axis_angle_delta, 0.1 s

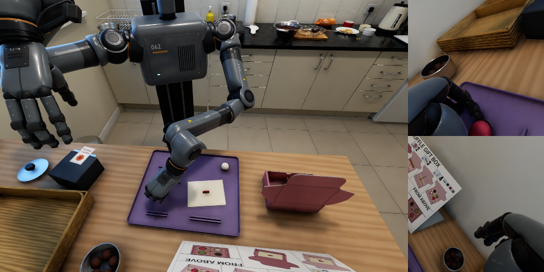R 538 -280 1239, 0 0 -100, 100 0 0, 96, tips 17 -13 122, 29 106 123, 6 107 125, -18 107 121. L 553 -160 885, -14 -11 -98, -54 84 -1, 17, tips 16 -22 124, 25 -68 125, 6 -44 70, -13 -40 62. Camera 884 -88 1481, -66 18 -73, 27 96 -1

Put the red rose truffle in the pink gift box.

right position: 0.0 0.0 0.0
left position: 0.1 0.1 1.1; gripper: 0.2; thumb: 0.1 -0.6 -0.1; index: 0.0 0.6 -0.1; middle: 0.0 0.0 -0.2; ring: 0.0 -0.1 -0.2
